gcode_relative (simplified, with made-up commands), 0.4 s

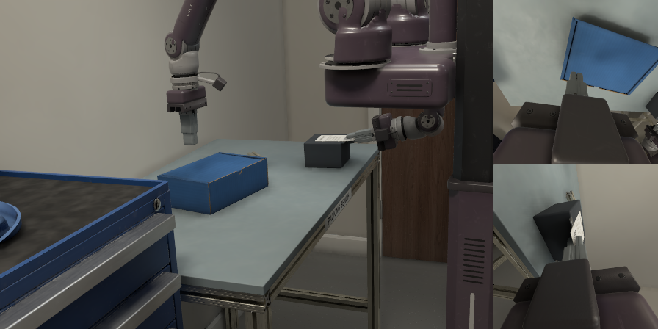R 257 -382 859, 97 9 -21, 21 2 98, 4. L 503 86 952, -1 0 -100, -5 -100 0, 0. Base. Camera -290 1282 1266, 46 -85 -26, -89 -46 -6

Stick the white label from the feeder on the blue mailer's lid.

T1 G91 G1 X0.4 Y-0.2 Z0.2 A0.0 B0.0 C0.0 S0.0
T2 G91 G1 X0.0 Y0.0 Z0.0 A0.0 B0.0 C0.0 S5.0
